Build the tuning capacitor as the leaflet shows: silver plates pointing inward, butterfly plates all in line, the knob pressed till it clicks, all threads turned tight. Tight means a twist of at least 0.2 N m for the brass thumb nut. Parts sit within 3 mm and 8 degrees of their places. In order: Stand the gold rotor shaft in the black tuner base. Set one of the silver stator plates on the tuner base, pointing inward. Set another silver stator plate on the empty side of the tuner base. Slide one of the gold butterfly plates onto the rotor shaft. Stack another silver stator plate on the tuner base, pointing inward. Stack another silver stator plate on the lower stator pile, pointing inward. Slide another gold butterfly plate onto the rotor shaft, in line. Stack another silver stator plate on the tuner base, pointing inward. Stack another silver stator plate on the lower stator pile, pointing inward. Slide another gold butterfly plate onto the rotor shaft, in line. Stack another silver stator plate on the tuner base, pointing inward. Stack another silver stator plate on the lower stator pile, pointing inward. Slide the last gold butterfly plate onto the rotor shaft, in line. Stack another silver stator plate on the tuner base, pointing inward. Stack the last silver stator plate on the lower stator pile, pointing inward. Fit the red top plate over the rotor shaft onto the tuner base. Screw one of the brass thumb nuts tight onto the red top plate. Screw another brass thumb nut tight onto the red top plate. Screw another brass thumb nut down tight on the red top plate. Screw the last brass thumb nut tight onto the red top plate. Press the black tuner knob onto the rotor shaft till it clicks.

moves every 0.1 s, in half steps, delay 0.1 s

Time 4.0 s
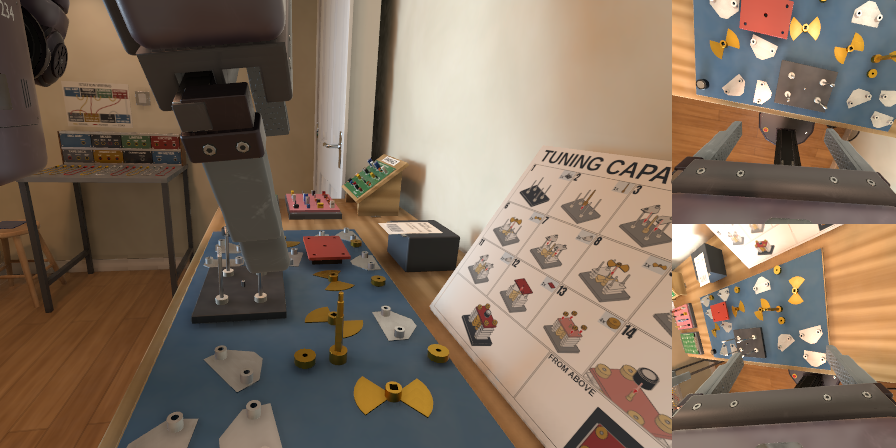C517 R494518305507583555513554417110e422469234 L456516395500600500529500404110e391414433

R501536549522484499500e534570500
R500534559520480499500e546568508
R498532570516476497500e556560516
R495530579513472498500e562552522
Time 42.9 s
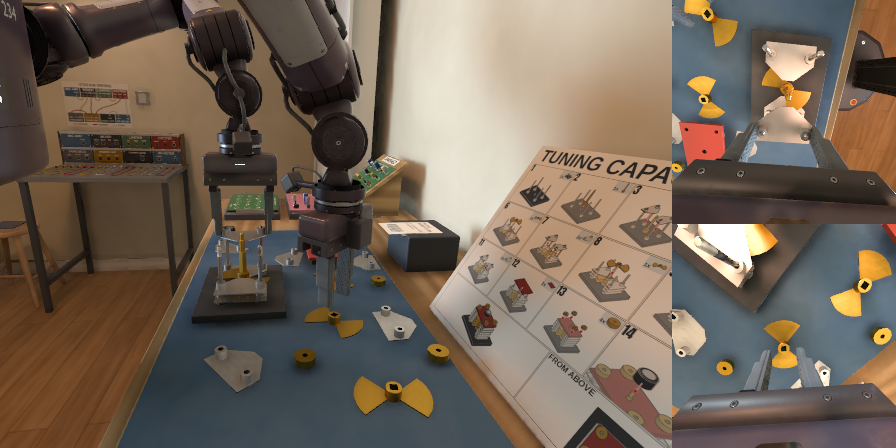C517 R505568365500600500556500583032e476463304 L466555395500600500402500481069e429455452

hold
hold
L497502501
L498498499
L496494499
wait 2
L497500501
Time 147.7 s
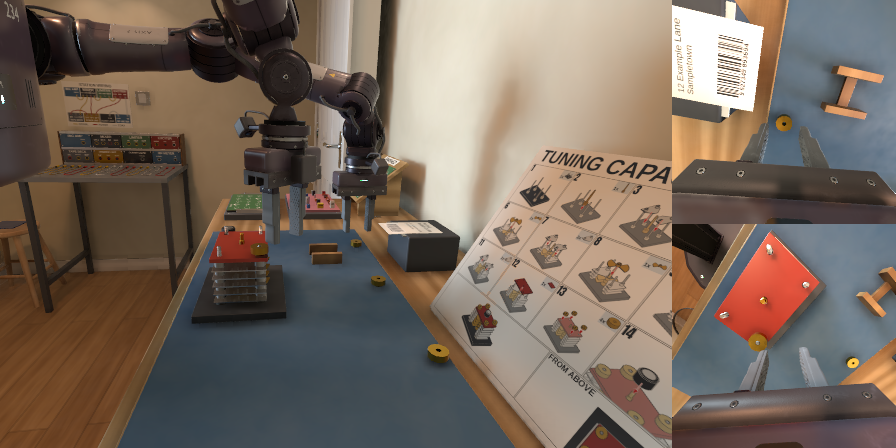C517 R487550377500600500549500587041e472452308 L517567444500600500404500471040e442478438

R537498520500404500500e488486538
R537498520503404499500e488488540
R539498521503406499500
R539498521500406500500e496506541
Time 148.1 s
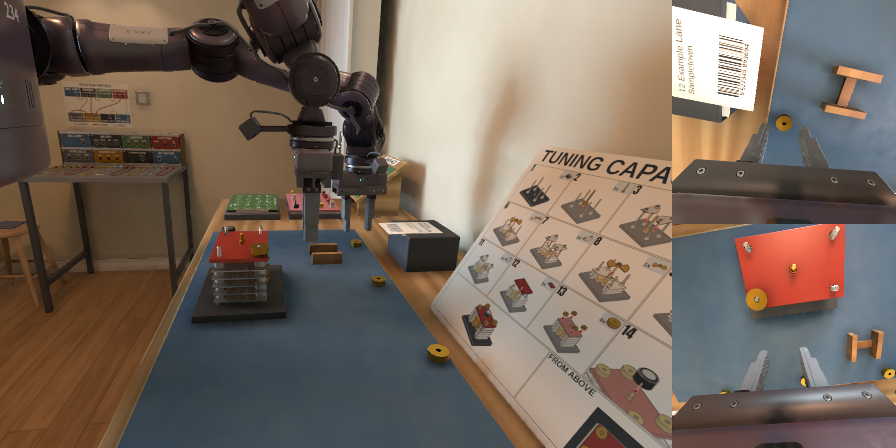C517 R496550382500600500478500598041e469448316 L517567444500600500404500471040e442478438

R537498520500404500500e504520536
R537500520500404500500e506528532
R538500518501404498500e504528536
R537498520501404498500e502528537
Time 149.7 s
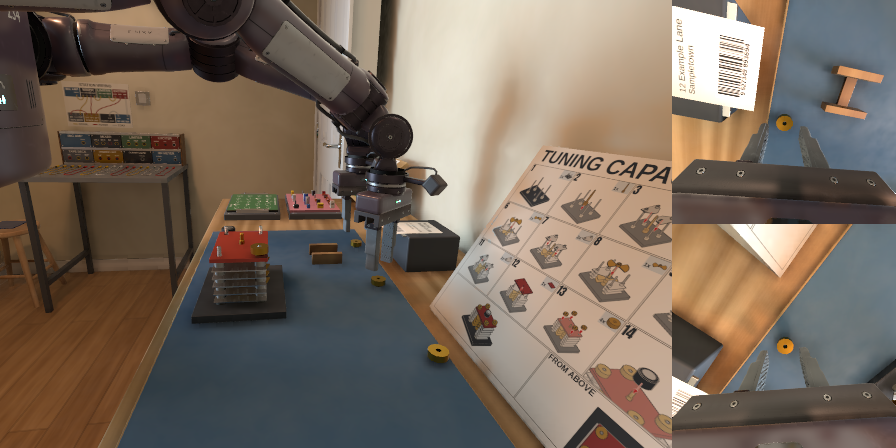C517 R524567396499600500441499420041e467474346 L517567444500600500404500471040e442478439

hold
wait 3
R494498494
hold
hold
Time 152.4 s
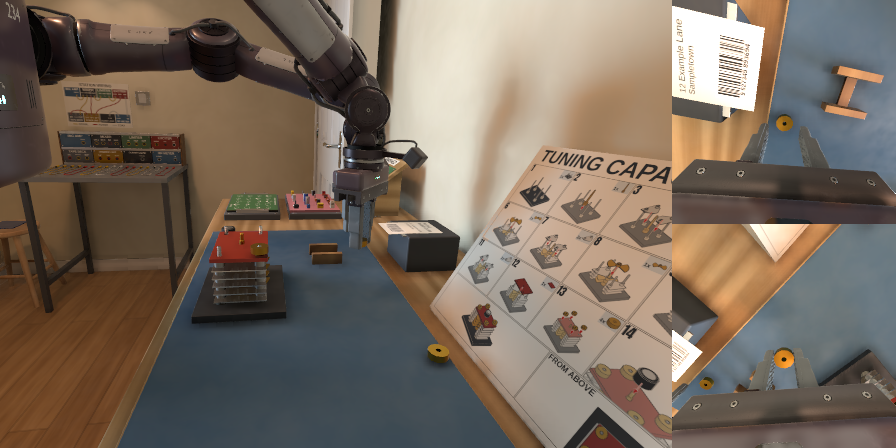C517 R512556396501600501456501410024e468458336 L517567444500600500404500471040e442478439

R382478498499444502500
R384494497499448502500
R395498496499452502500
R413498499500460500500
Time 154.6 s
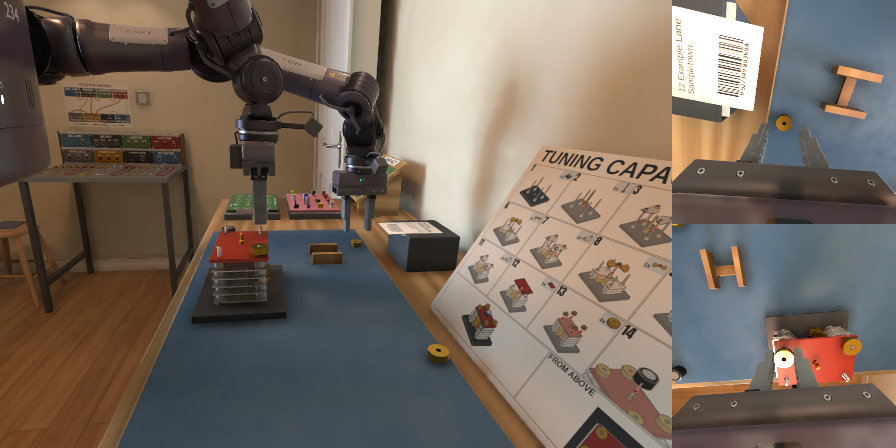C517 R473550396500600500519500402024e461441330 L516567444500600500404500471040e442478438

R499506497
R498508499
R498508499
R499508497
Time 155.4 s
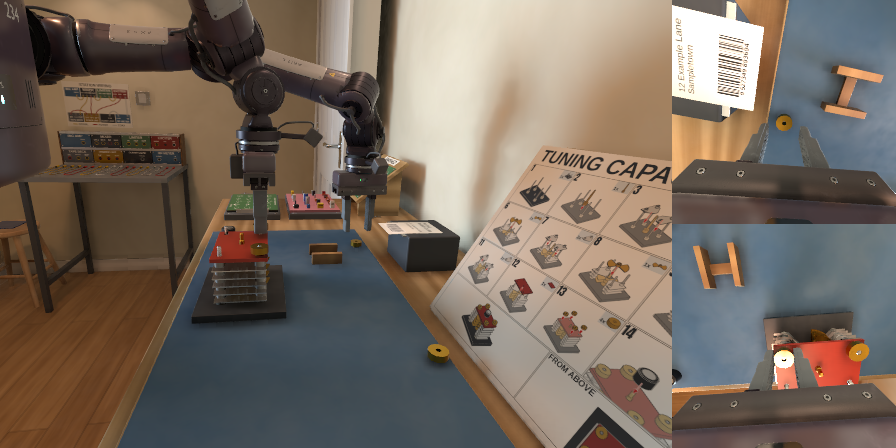C517 R473553396500600500519500402024e462443331 L517567444500600500404500471040e442478438

hold
R497500497501550498500
R497500497501600498500
R497500497500616500500
R497500497502616501500
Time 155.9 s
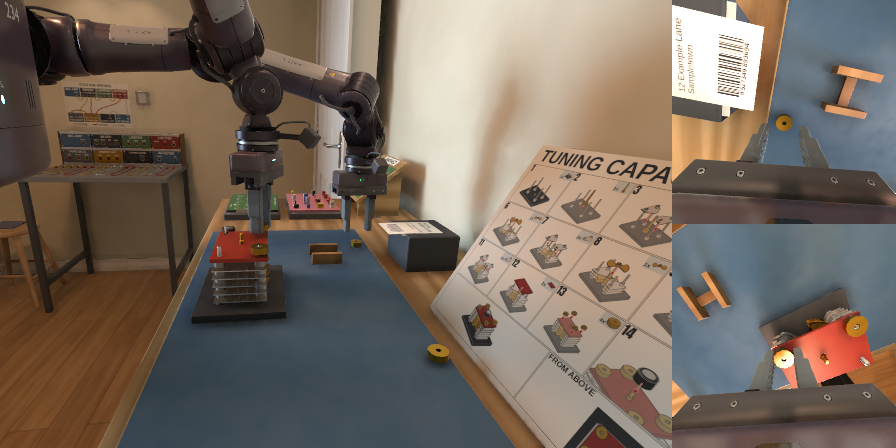C517 R473553396501600500461500408024e466448329 L517567444500600500404500471040e442478438

R497500497502616501500
R499500497500616500500
R499500497500616500500
R499500497502616501500
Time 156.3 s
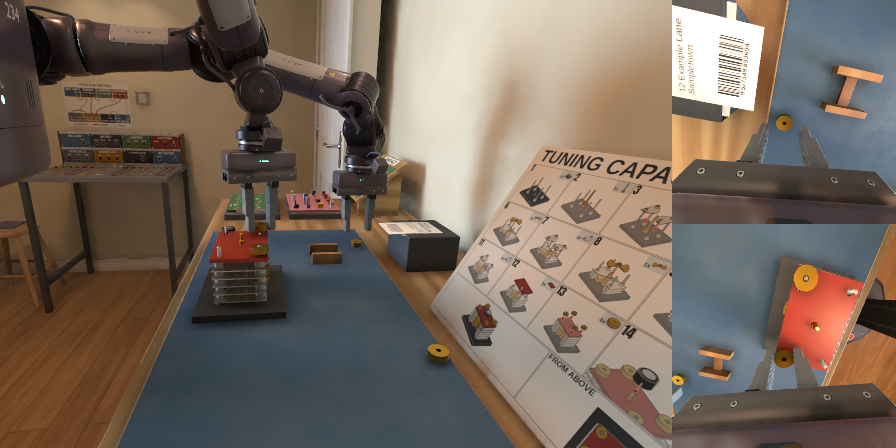C517 R473553396500600499408500461024e469453327 L517567444500600500404500471040e442478439

R499500497500616500500
R499500497500616500500e504512501
R499500497500616500500
R499500497500616500500e501504503
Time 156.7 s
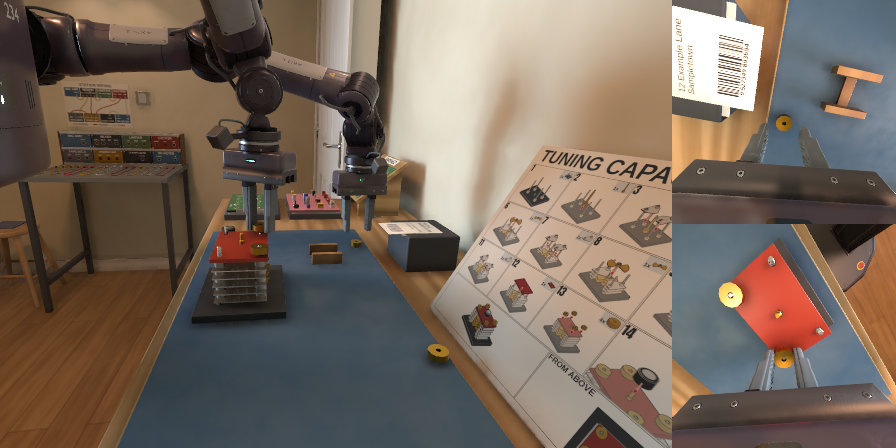C517 R473553396500600500418500557024e472460325 L516567444500600500404500471040e442478438

R499500497500616500500e499496504
R499500497500616500500e499500504
R497500497500614500500e499500502
R497500497498616499500e501506503
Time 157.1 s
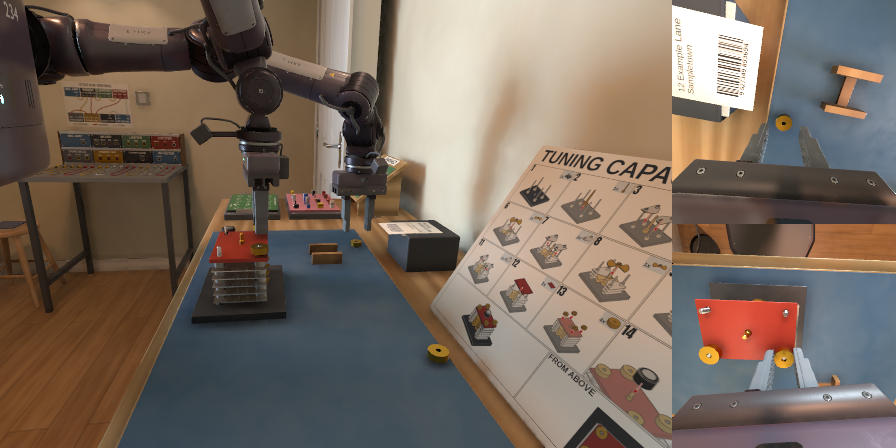C517 R473553396499600500481500598024e472459325 L516567444500600500404500471040e442478438

R497500497498616499500e499500504
R497500497500616500500
R497500497500616500500e501504503
R497500497500616500500e499498504
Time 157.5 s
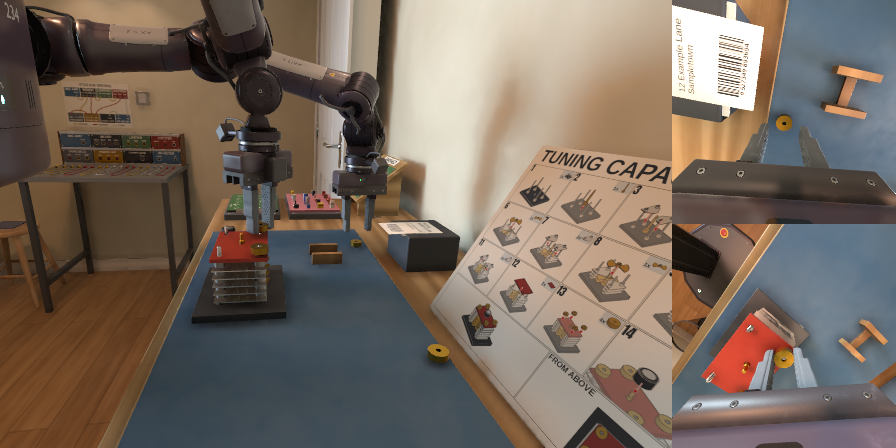C517 R473553396500600500564500577024e473460325 L517567445500600500404500471040e442478438

R497500497500616500500e499500504
R497500497500616500500e499502504
R497500497500616500500e501506503
R497500497500614500510e504510501
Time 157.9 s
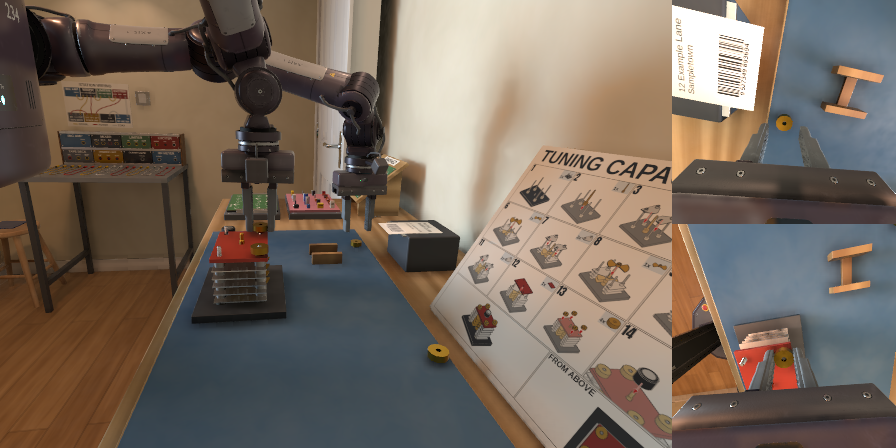C517 R473553396500600500600500499024e472459325 L517567444500600500404500471040e442478438

R497500497500616500508e506516502
R497500497500600500500e501504504
R497498497500518500500e492482505
R497498497500430500500
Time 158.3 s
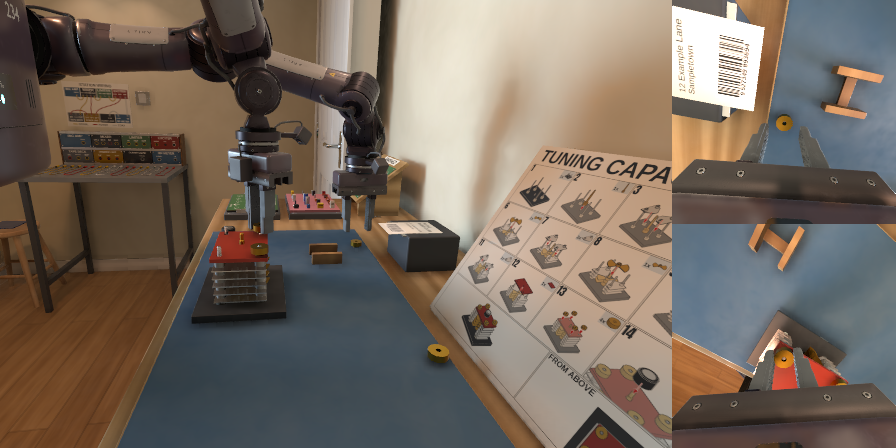C517 R472553396500600500574500432031e473460325 L517567444500600500404500471040e442478438

R498496499500392500500
R498498499500384500500
R499498497500384500500
R499498497500384500500
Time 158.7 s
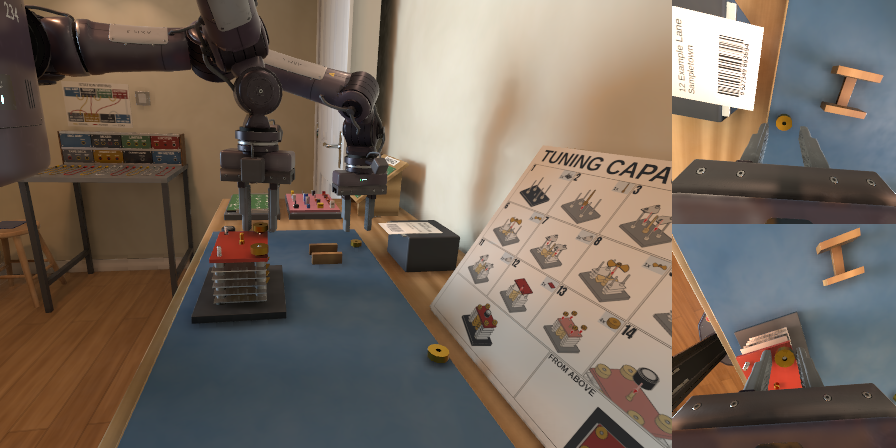C517 R472553395500600500599500517032e469453326 L517567444500600500404500471040e442478438

R498498499500384500500e482474515
R498498499500384500500
R499498497500386500500e477470515
R499500497500386500500
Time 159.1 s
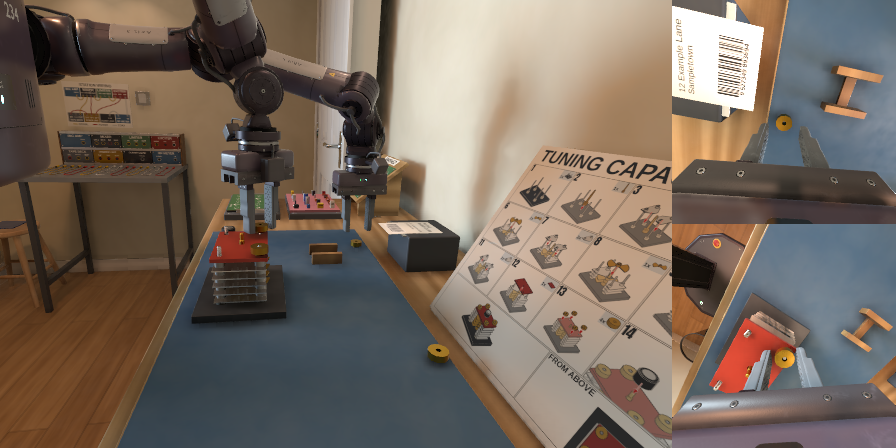C517 R472553396500600500558500581032e466448328 L516567444500600500404500471040e442478438

R499500497500384500500
R498498499502384501500e472472518
R498498499502384501500
R499498497500386500500
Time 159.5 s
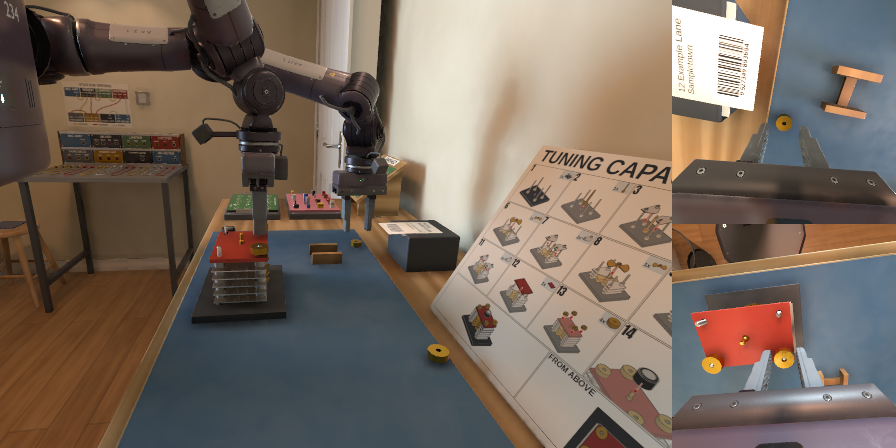C517 R473553396500600500474500597032e460441332 L517567444500600500404500471040e442478438

R497498497500386500500e491496507
R499498497500384500500e504508499
R499500497500384500500e509508499
R499500497502384501500e501502503
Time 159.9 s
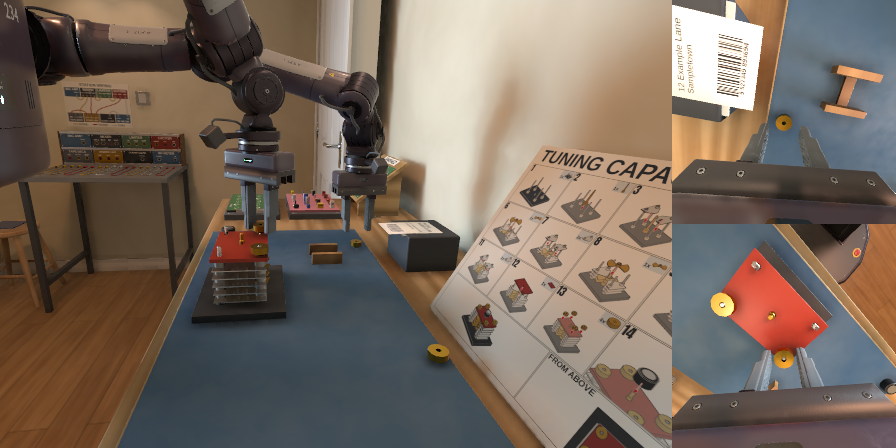C517 R473553396500600499409500541032e457439333 L516567444500600500404500471040e442478438

R499498497502384501500e499502504
R496498499500384500500e501504503
R498498499500384500500e503504503
R499500497500386500500e503506503
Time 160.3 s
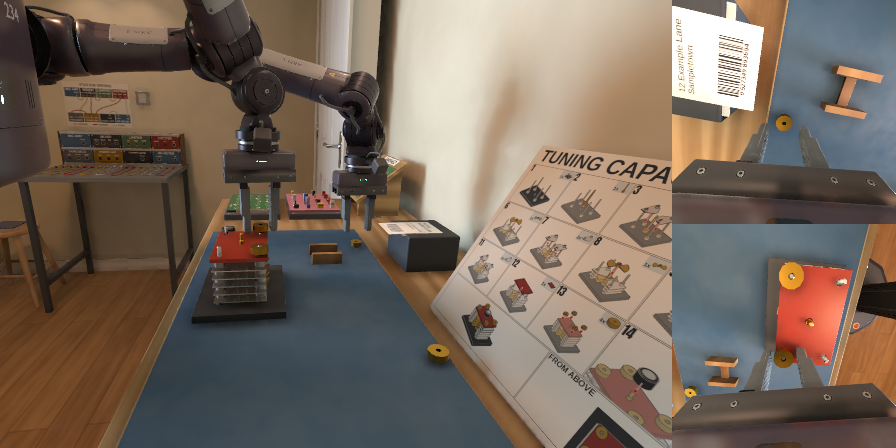C517 R472553396500600500411500455032e457439333 L516567444500600500404500471040e442478438

R499500497500386500500e499502504
R499498497500384500468e499500504
R498498499500384500500
R499500497500392500500
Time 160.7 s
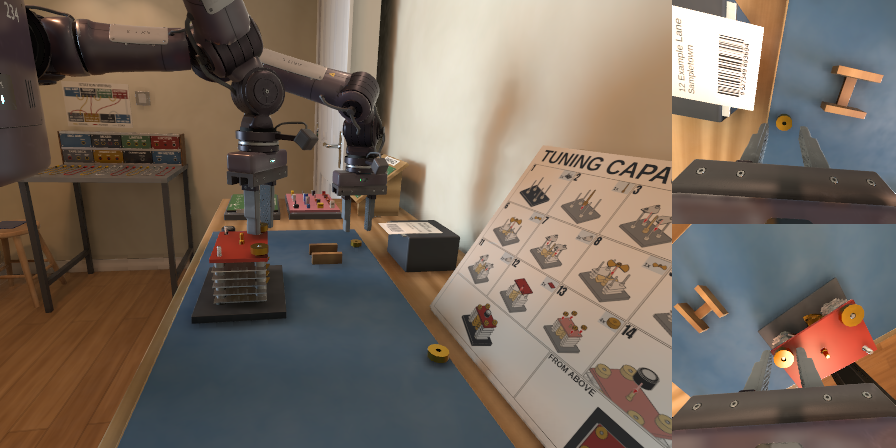C517 R473553396500600500489500401032e456437334 L517567444500600500404500471040e442478438

R497500497500434500500
R497500497500478500500
hold
hold
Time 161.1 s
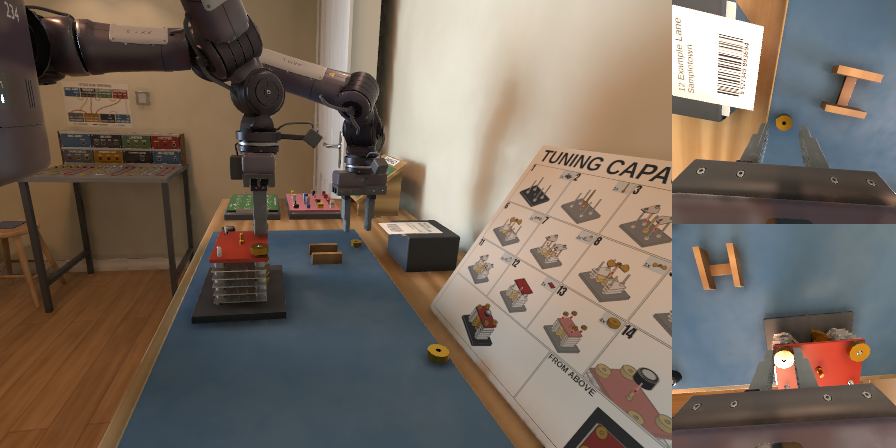C517 R473553396500600500518500402025e453436336 L516567445500600500404500471040e442478438

R497500497500500500500
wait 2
R497498497500550500500
R497498497500598500500
R497498497500614500500
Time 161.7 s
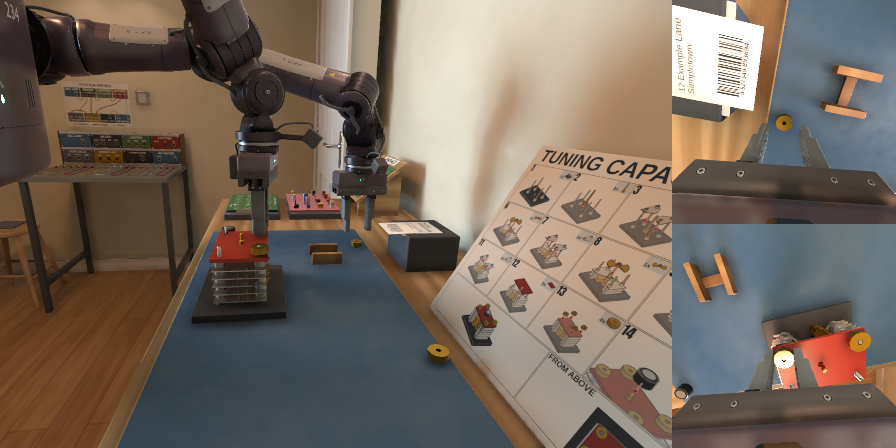C517 R473553396500600500483500402025e456438334 L517567445500600500404500471040e442478438

R497498497500618500500
R497498497500618500500
R497498497500616500500
R497498497500616500500
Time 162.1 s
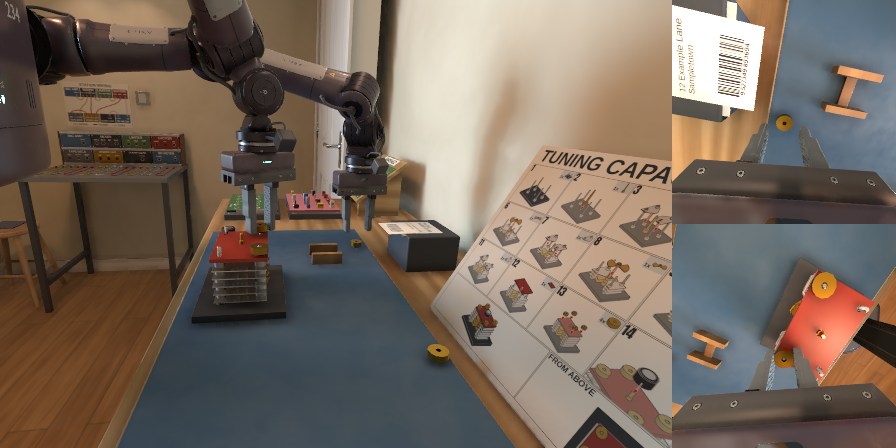C517 R473553396500600499412500452025e463444330 L517567445500600500404500471040e442478439

R497498497500616500500
R497498497500616500500
R497498497500616500500e519532494
R497498497500616500500
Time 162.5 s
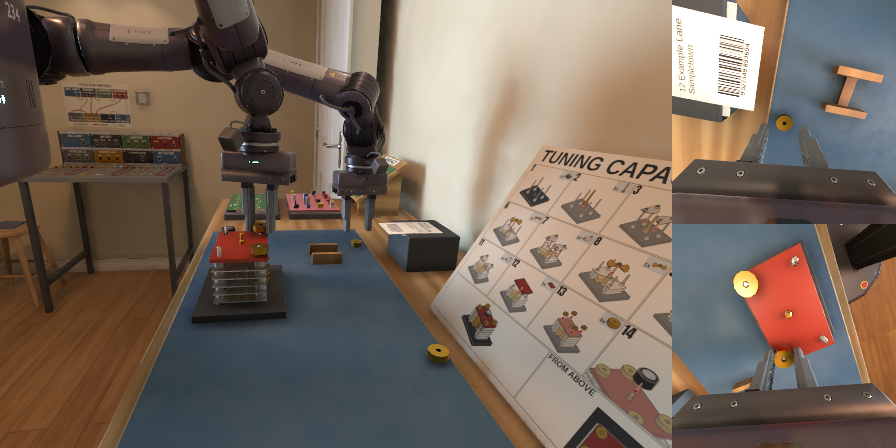C517 R473553396500600500404500527025e468450328 L517567444500600500404500471040e442478439

R497498497500616500500
R497498497500614500500
R497498497500614500500
R497498497500616500500e506518500
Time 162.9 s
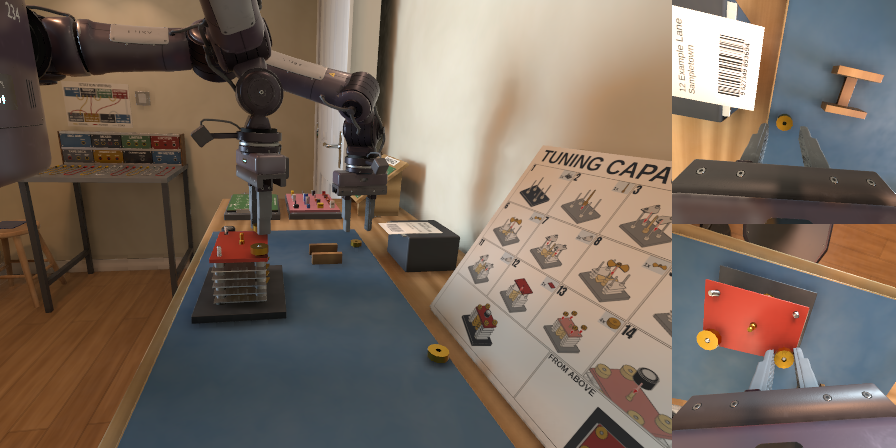C517 R473554396499600500459500591025e471457326 L517567445500600500404500471040e442478439

R499498497500616500500e501504504
R497498497500616500500e498498506
R497498497500616500500e501504504
R497498497500616500500e499502504
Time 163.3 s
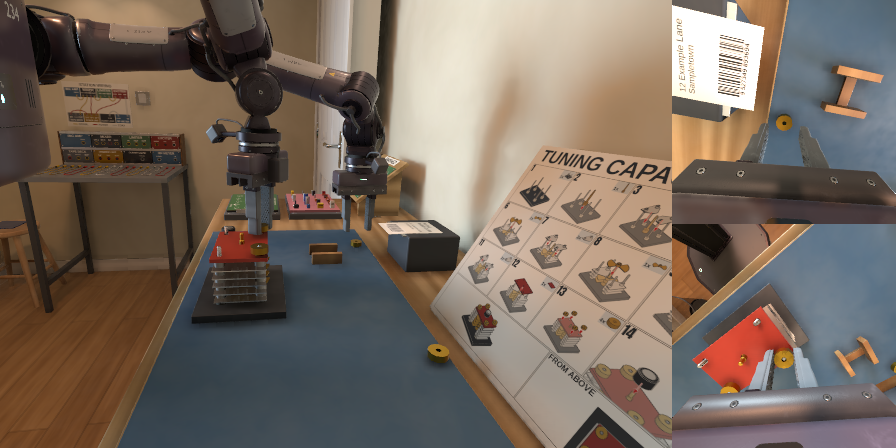C517 R473554396500600500545500589025e472459325 L517567444500600500404500471040e442478439

R497498497500616500500e499502504
R497498497500616500500e499500504
R497498497500616500500e501504503
R497498497500616500500e501506503
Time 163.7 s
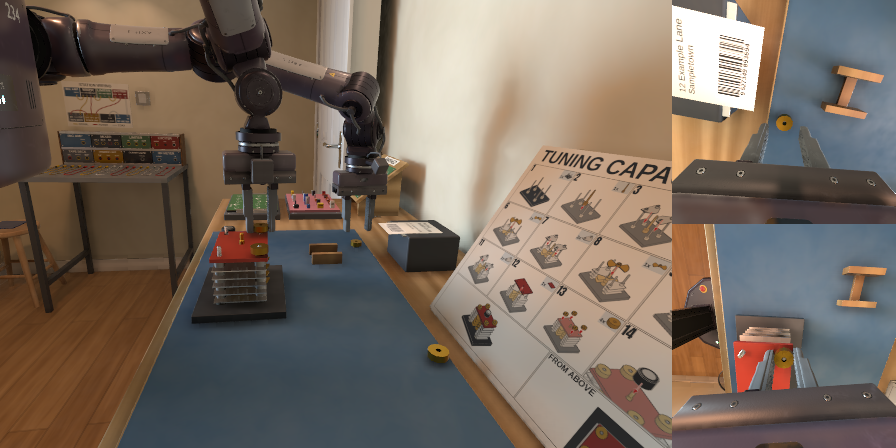C517 R473554396500600501598500521025e472459325 L517567444500600500404500471040e442478439

R497498497500616500510e501506503
R497498497500616500508
R497498497500600500500e503508503
R497498497500518500500e491478507
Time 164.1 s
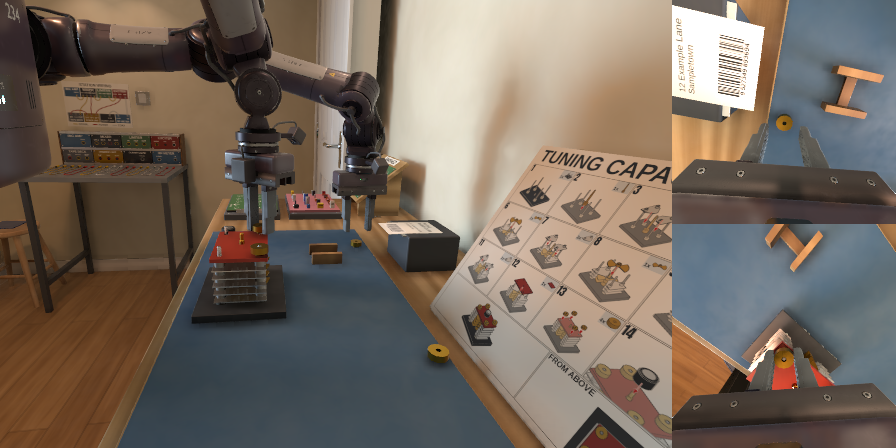C517 R473554396500600500579500439025e473461325 L517567444500600500404500471040e442478439

R497496497500430500500
R498496499500390500500
R498498499499384502500
R501500498500384500500
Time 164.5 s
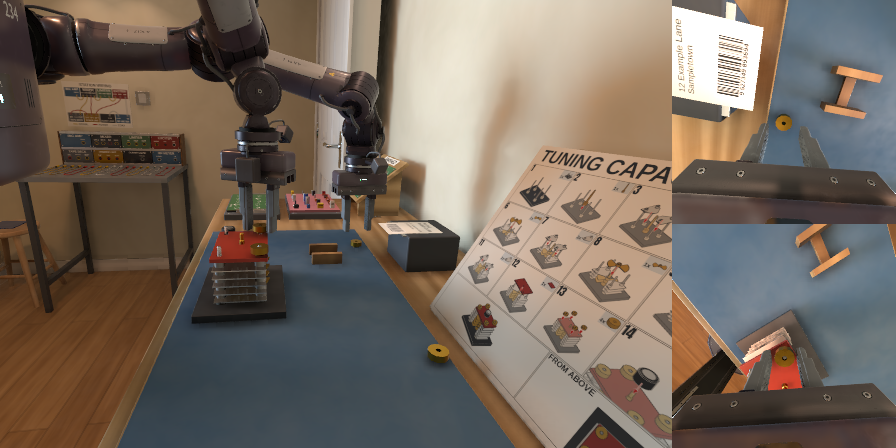C517 R472553396500600500599500484033e471456326 L516567444500600500404500471040e442478438

R501500498500384500500e483472511
R497498497500384500500
R496498499500384500500
R498498499500386500500e476470515
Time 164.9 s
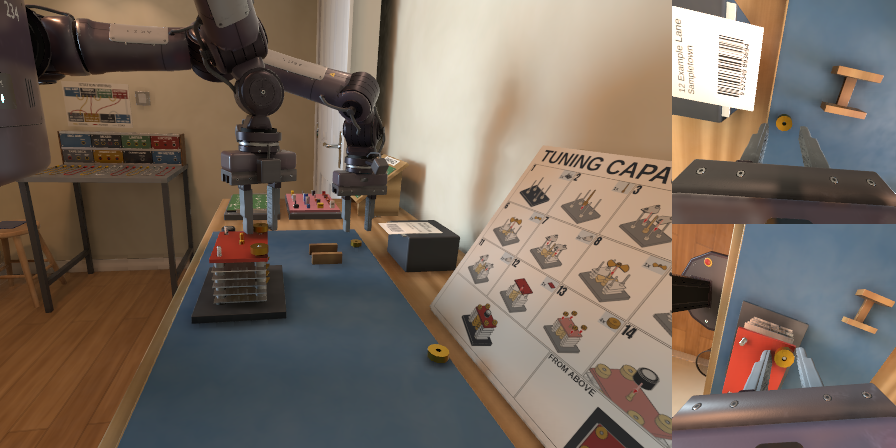C517 R472553396500600500567501574033e466448329 L516567444500600500404500471040e442478438

R499498497502386501500
R499498497502384501500
R499498497500384500500e472472520
R498498499500384500500
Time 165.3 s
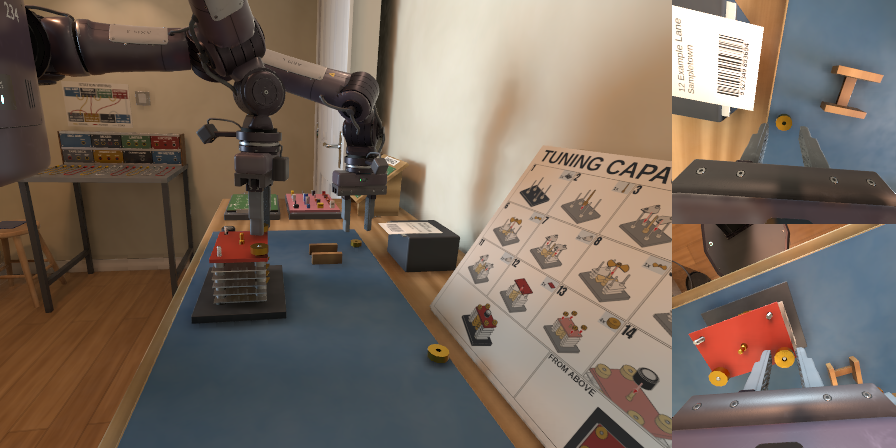C517 R473553396499600500496500600033e462443330 L516567444500600500404500471040e442478438

R498498499500384500500e482486515
R499498497500386500500e496498505
R499500497502386501500e502504501
R499500497502384501500e502504501
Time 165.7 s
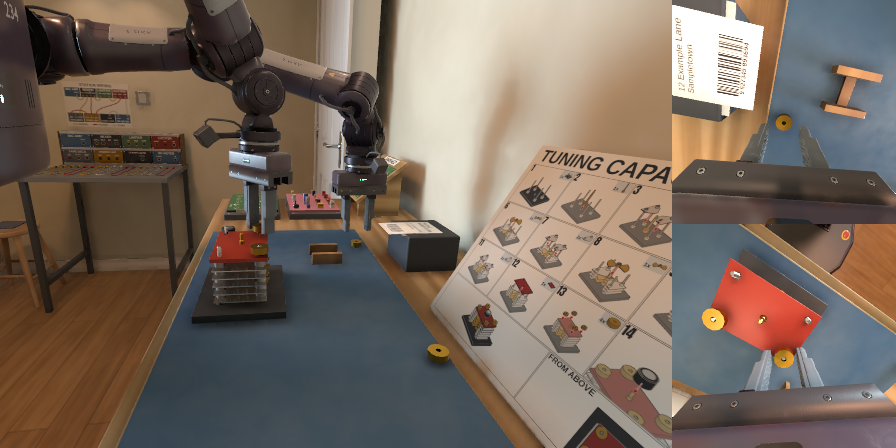C517 R473553396500600499420500560033e458439333 L516567445500600500404500471040e442478438

R499498497500384500500e504504501
R496498499500384500500e504504501
R496500499500384500500e499502504
R499500497500384500500e499502502
